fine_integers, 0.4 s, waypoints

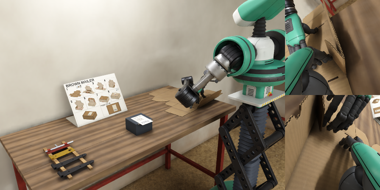R 482 -116 846, 2 3 -100, 3 100 3, 96, tips 14 -37 104, 21 130 107, 4 131 108, -13 131 104, -31 125 83. L 396 20 884, -2 3 -100, -30 95 3, 96, tips 15 12 123, 21 -103 125, 4 -107 125, -12 -107 121, -28 -104 102. Base. Camera -690 1292 1559, 75 -56 -34, -61 -79 -3
48163,-11641,84604,424,31169,427,9600,1442,-3745,10448,2089,12992,10669,383,13084,10758,-1272,13086,10428,-3096,12496,8316,39647,1959,88352,4763,-30940,-513,9600,1479,1200,12306,2050,-10315,12502,396,-10664,12512,-1227,-10707,12111,-2790,-10445,10215,0,0,0

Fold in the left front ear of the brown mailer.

47593,-12271,82441,535,31399,-110,9600,1930,-2945,11048,2083,12996,10662,509,10231,11754,-1264,13084,10431,-3109,12554,8367,39568,1617,88103,4669,-30948,-547,9600,1493,1197,12330,2145,-10757,12319,395,-10638,12515,-1230,-10691,12115,-2789,-10445,10219,-3,5,-2
